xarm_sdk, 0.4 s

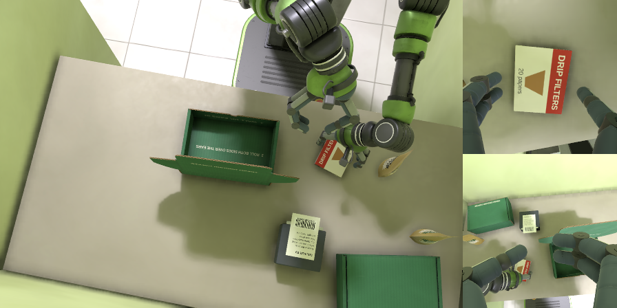R 523 9 454, 65 -2 -76, -1 -100 2, 30, tips 0 -24 129, 12 23 131, -12 23 130. L 463 138 46, 15 -5 -99, -30 -95 0, 102, tips 0 60 145, 12 -58 146, -12 -59 146. Base. Camera 767 -112 1383, -18 -4 -98, -19 98 0
right.set_servo_cartesian([522.8, 8.8, 454.5, 178.2, -40.5, 0.8])
right.set_gripper_position(204)
right.move_thumb(0.0, -24.1, 129.2)
right.move_index(11.5, 23.4, 130.9)
right.move_middle(-11.5, 23.1, 130.5)
left.set_servo_cartesian([462.7, 137.7, 45.9, 179.8, -9.1, -17.3])
left.set_gripper_position(686)
left.move_thumb(0.0, 60.2, 145.2)
left.move_index(11.5, -58.5, 146.3)
left.move_middle(-11.5, -58.8, 146.4)
base.move(0.0, 0.0, 0.0)

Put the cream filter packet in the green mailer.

right.set_servo_cartesian([522.6, 8.9, 454.5, 178.2, -40.5, 0.8])
right.set_gripper_position(207)
right.move_thumb(0.0, -24.3, 129.3)
right.move_index(11.5, 23.6, 131.0)
right.move_middle(-11.5, 23.3, 130.6)
left.set_servo_cartesian([462.3, 138.0, 38.2, 179.8, -9.1, -17.3])
left.set_gripper_position(687)
left.move_index(11.5, -58.8, 146.3)
left.move_middle(-11.5, -58.6, 146.3)
base.move(0.0, -0.1, 0.0)
